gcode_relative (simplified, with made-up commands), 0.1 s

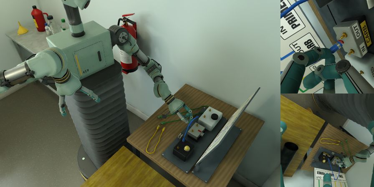R 338 -186 1277, -15 22 -96, -20 95 25, 142, tips 0 -82 147, 71 41 147, -71 41 147. L 550 305 931, 86 14 -50, -49 -10 -87, 11, tips 0 -29 102, 5 2 143, -6 2 143. Base. Camera 1003 -361 1890, -58 43 -69, 63 78 -4

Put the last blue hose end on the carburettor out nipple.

T2 G91 G1 X4.2 Y0.8 Z-0.9 A0.5 B-0.5 C0.3 S19.8
